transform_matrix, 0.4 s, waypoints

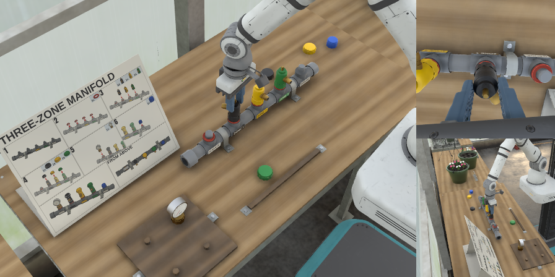R 549 174 136, -1 0 -100, -4 100 0, 30. Base. Camera -47 947 1228, 41 -46 -79, -75 -67 0
matrix: -0.999 -0.037 -0.011 0.549 -0.037 0.999 0.001 0.174 0.011 0.002 -1.000 0.136; gripper: 0.030
base: 0.000 0.000 0.000

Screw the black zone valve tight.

matrix: -0.637 0.771 -0.009 0.549 0.771 0.637 -0.003 0.174 0.004 -0.009 -1.000 0.135; gripper: 0.020
